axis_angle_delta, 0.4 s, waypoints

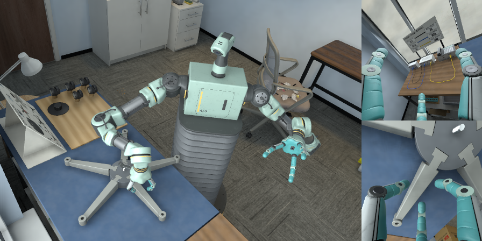R 427 -302 66, -12 1 -99, -69 72 9, 60, tips 0 -37 147, 34 19 146, -33 19 147. L 477 249 366, 88 -47 -8, -47 -88 -4, 142, tips 0 82 147, 71 -41 147, -71 -41 147. Base. Camera 1210 -233 1172, -75 6 -66, -3 99 12

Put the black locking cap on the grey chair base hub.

right position: -0.4 -0.4 2.1; rotation: 0.26 0.93 0.25 0.2; gripper: 5.7; thumb: 0.0 0.0 0.0; index: -0.2 -0.1 0.0; middle: 0.1 -0.1 0.0
left position: 0.0 0.0 0.0; middle: 0.0 0.0 0.0
base: 0.0 0.0 0.0
